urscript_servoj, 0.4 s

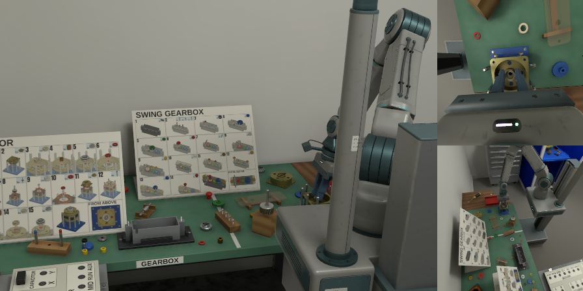R joints 35 43 32 129 -22 17 -82, 432 11 79, -1 25 -97, 100 7 0, 22. Torso joints 598. Base. Camera -1067 590 846, 92 -16 -36, -17 -99 2
servoj([0.6032, 0.7429, 0.5540, 2.2574, -0.3904, 0.3007, -1.4256])
rq_move(204)
set_torso([0.598])
set_base([0.000, 0.000, 0.0000])

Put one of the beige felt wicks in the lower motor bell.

servoj([0.5964, 0.7503, 0.5450, 2.2551, -0.3951, 0.2933, -1.4236])
rq_move(206)
set_base([0.000, 0.000, -0.0001])
